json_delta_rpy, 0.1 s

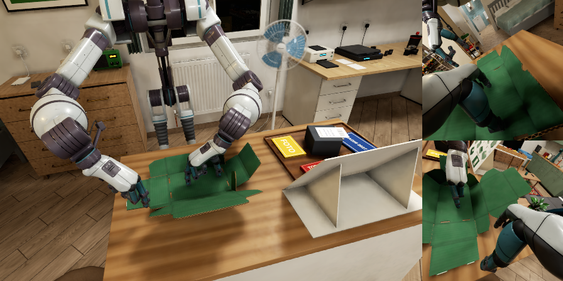R 813 -188 96, -20 -4 -98, 60 79 -15, 65, tips 22 0 153, 21 116 155, 9 54 93. L 722 58 21, -1 -1 -100, -10 100 -1, 67, tips 21 2 153, 21 -116 155, 9 -55 82. Base. Camera 1359 -30 640, -80 16 -57, 23 97 -5

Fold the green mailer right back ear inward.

{"right": {"position": {"x": 1.3, "y": 3.0, "z": -12.9}}, "left": {"grip": 0.44, "thumb": {"thumb_x": 0.0, "thumb_y": 1.0, "thumb_z": -0.4}}}
